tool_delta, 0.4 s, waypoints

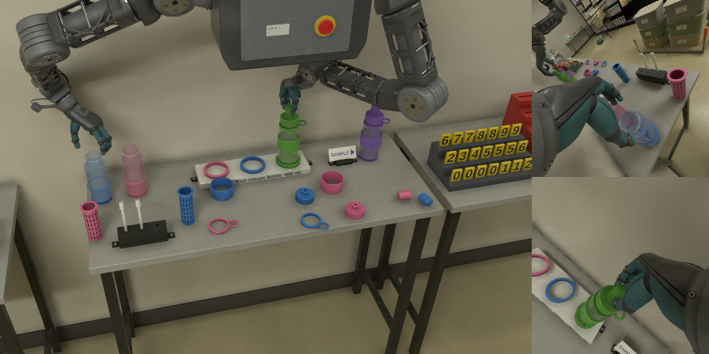R 91 979 1606, 0 100 2, -45 -1 89, 21, tips 15 29 124, 24 65 126, 6 65 125, -10 41 58. L -509 1011 1421, 0 100 0, -96 0 27, 74, tips 15 -2 125, 24 -91 125, 7 -91 125, -10 -40 66. Base. Camera 1213, 1 62 79, 100 -1 0

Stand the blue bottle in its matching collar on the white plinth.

R500500505500500500508t500495500i500504500m500504500r500500502 L500499526500500500488t500495500i500506500m500506500r500500500 B500500500
